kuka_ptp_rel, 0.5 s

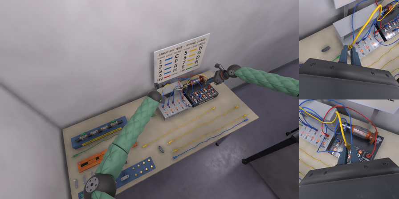R joints 52 67 -68 80 97 -39 -31, 870 -603 992, 53 33 -78, 53 -85 0, 11. L joints 67 12 -82 73 58 -51 15, 931 -193 1008, 38 -43 -82, -75 -66 0, 11. Torso joints 893. Base. Camera 439 153 1867, 50 -27 -82, -53 -85 -4

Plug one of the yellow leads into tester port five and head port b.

R: PTP_REL {A1 -5.35, A2 -5.19, A3 0.50, A4 -3.55, A5 0.15, A6 10.35, A7 -1.13}
R: GRIP(0.0)
L: PTP_REL {A1 -8.91, A2 -0.09, A3 -0.36, A4 3.71, A5 -23.22, A6 6.74, A7 19.10}
L: GRIP(0.4)
SET_base({forward -0.1, left 0.1, turn_left -0.01})
